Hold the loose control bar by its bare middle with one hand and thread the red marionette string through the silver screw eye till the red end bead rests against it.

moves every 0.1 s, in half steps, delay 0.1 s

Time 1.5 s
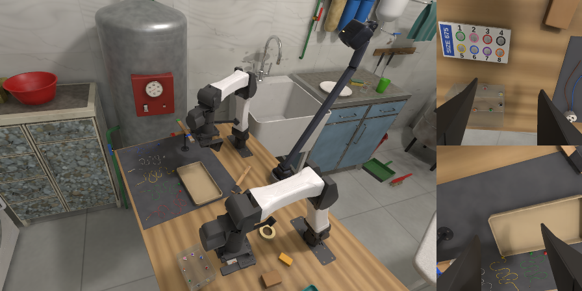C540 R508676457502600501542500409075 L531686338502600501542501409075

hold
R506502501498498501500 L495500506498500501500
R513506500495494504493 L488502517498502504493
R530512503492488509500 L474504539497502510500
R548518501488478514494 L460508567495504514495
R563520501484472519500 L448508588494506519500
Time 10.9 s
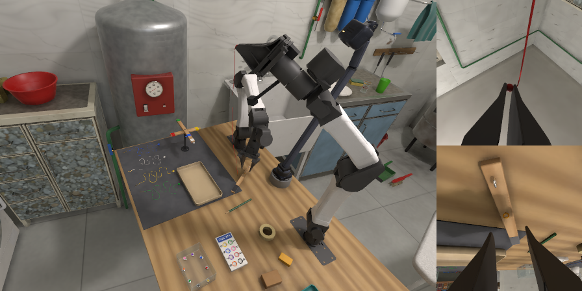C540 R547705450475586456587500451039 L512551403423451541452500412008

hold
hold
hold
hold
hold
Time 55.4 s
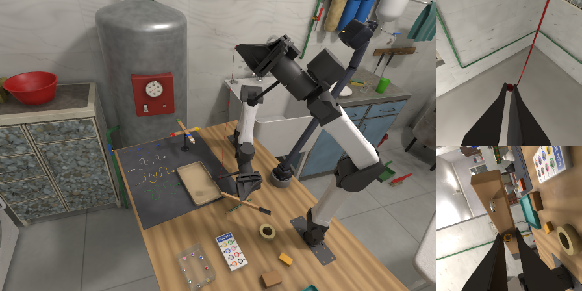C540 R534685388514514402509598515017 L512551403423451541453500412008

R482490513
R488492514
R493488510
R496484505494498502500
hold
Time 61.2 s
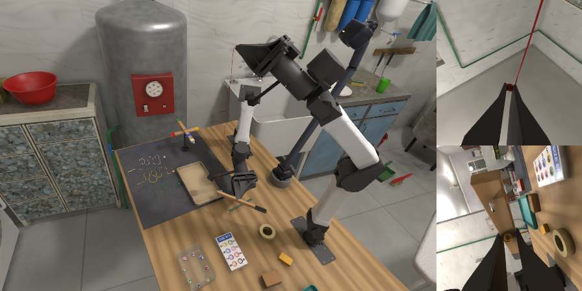C540 R531686389516514402506599515017 L512551403423451541453500412008

hold
hold
hold
hold
hold
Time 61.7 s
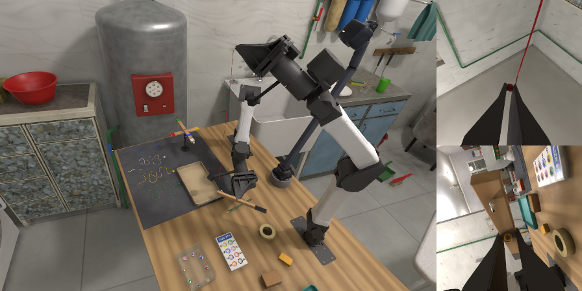C540 R531686389516514402506599515017 L512551403423451541453500412008

hold
hold
hold
hold
hold
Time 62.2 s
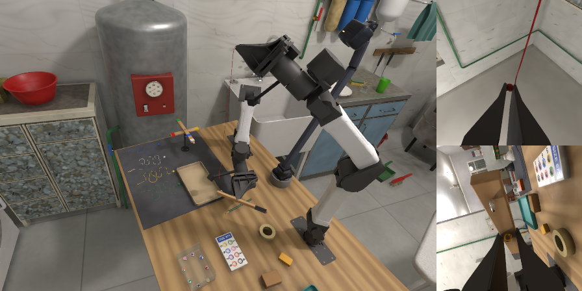C540 R531686390516514402506599515017 L512551403423451541453500412008

R499484506 L500502500
R496484508 L499506498
R492484513 L499514496
R491484514 L502518499
R491484514 L506514498
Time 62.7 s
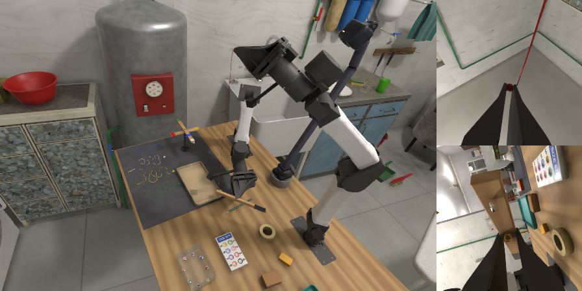C540 R530686391516514402506599515017 L511554403423452541453500412008

R493484510 L508506497
hold
hold
hold
hold
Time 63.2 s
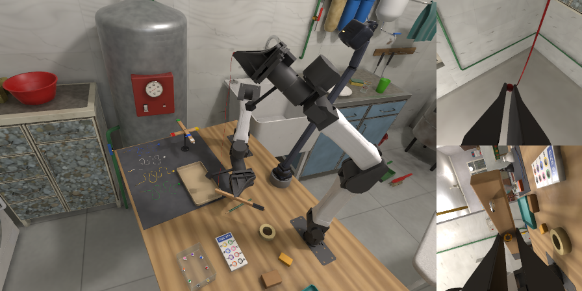C540 R529686392516514402506599515017 L511556403423452541453500412008

hold
hold
hold
hold
hold
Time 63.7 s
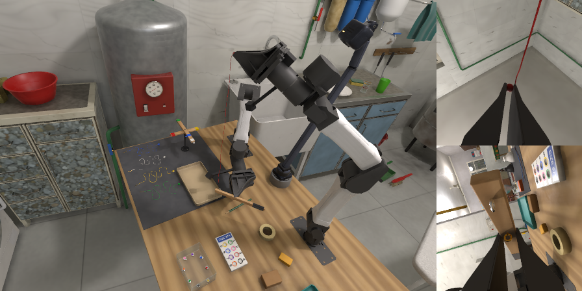C540 R529686392516514402506599515017 L511556403423452541453500412008

hold
hold
hold
hold
hold
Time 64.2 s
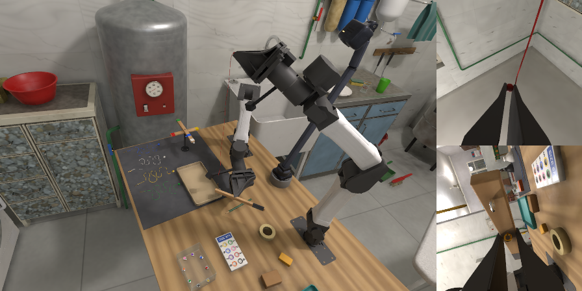C540 R529686392516514402506599515017 L511556403423452541453500412008

hold
hold
hold
hold
hold
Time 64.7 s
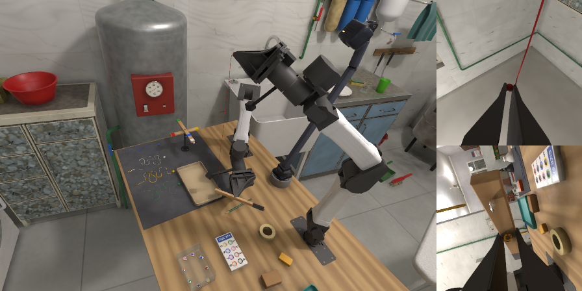C540 R529686392516514402506599515017 L511556403423452541453500412008

hold
hold
hold
hold
R500482503
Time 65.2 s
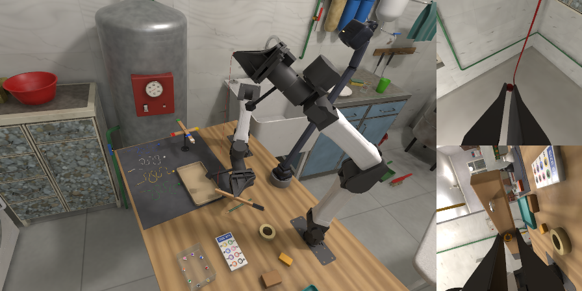C540 R529686392516514402506599515017 L511556403423452541453500412008

hold
hold
hold
hold
hold
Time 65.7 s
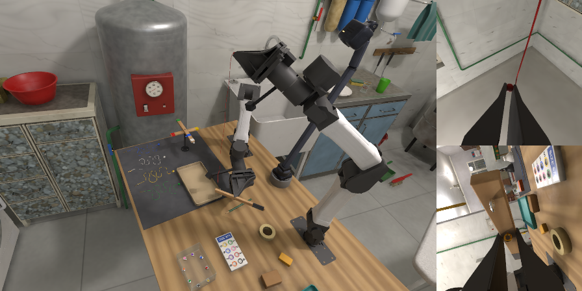C540 R529686392516514402506599515017 L511556403423452541453500412008

hold
hold
hold
hold
hold
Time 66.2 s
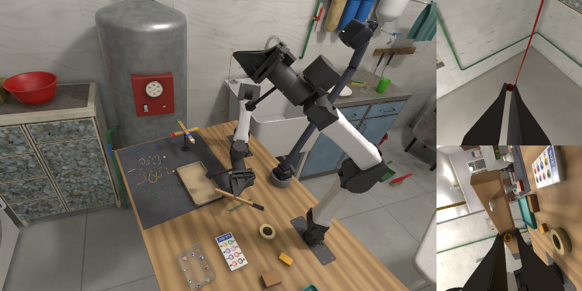C540 R529686392516514402506599515017 L511556403423452541453500412008

hold
hold
hold
hold
hold
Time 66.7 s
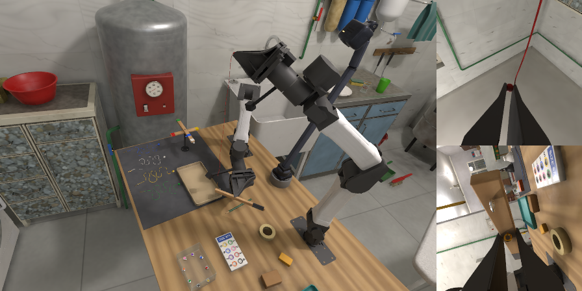C540 R529686392516514402506599515017 L511556403423452541453500412008

hold
hold
hold
hold
hold
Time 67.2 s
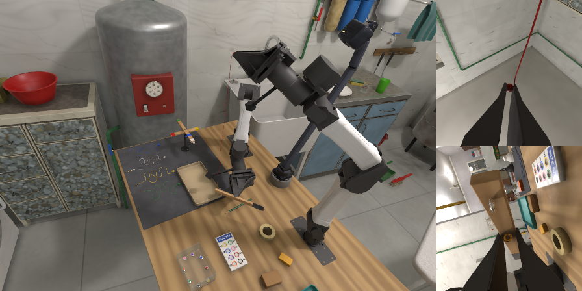C540 R529686392516514402506599515017 L511556403423452541453500412008

hold
hold
hold
hold
hold
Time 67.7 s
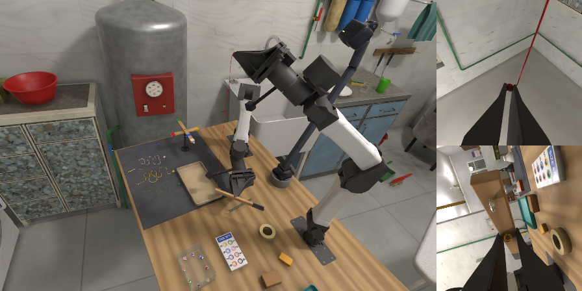C540 R529686392516514402506599515017 L511556403423452541453500412008

hold
hold
hold
hold
hold
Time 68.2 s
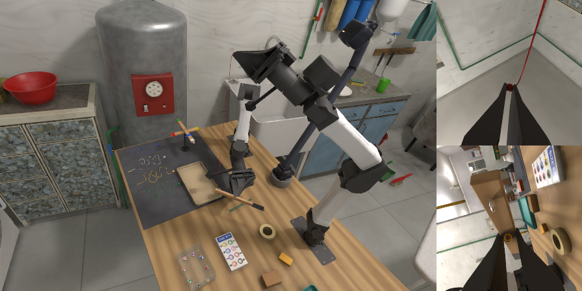C540 R529686392516514402506599515017 L511556403423452541453500412008

hold
hold
hold
hold
hold
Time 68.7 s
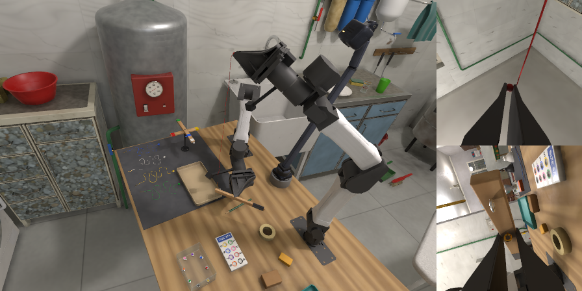C540 R529686392516514402506599515017 L511556403423452541453500412008

hold
hold
hold
hold
hold
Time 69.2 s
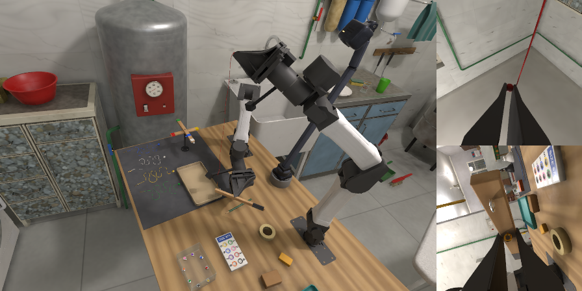C540 R529686392516514402506599515017 L511556403423452541453500412008

hold
hold
hold
hold
hold
hold
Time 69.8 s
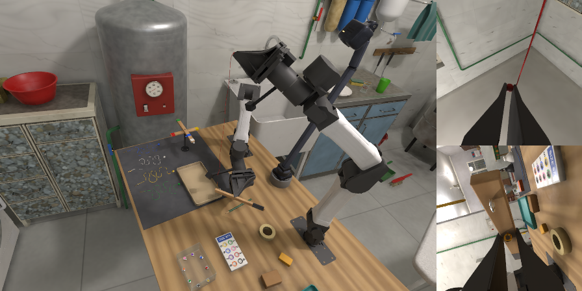C540 R529686392516514402506599515017 L511556403423452541453500412008

hold
hold
hold
L509494498
hold
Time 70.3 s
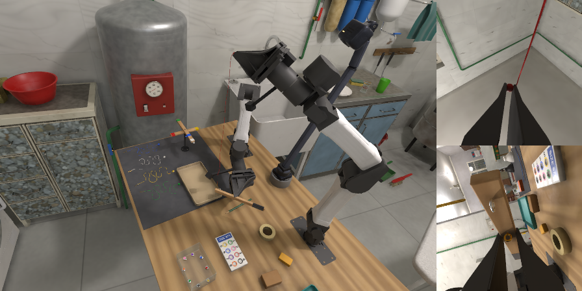C540 R529686392516514402506599515017 L511556403423452541453500412008

hold
hold
hold
hold
hold
hold
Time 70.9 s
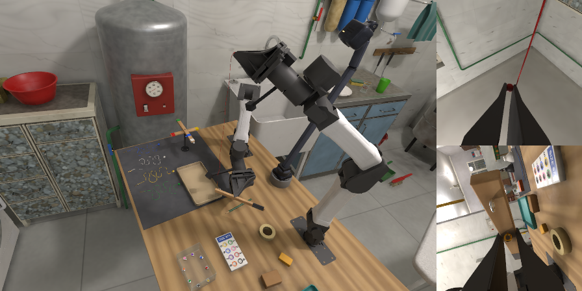C540 R529686392516514402506599515017 L511556403423452541453500412008

hold
hold
hold
hold
hold
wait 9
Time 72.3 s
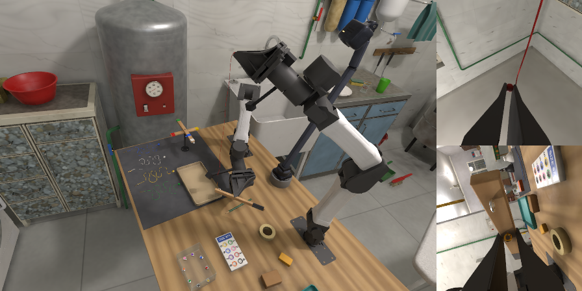C540 R529686392516514402506599515017 L511556403423452541453500412008

hold
hold
hold
hold
hold
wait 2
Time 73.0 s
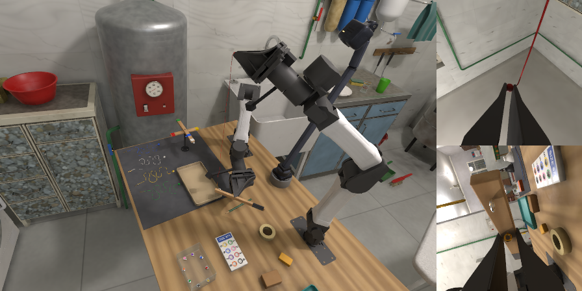C540 R529686392516514402506599515017 L511556403423452541453500412008

hold
R498484504
R494484505
R489484508
R486484508
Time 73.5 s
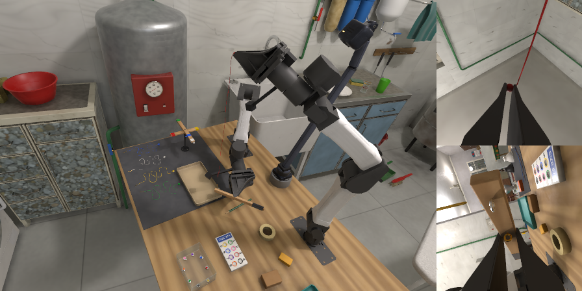C540 R528686393516514402506599515017 L511556403423452541453500412008

R488484507
hold
R496484505
hold
hold
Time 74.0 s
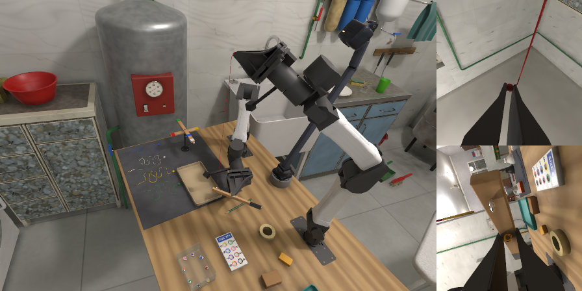C540 R526686393516514402506599515017 L511556403423452541453500412008

hold
hold
hold
hold
hold
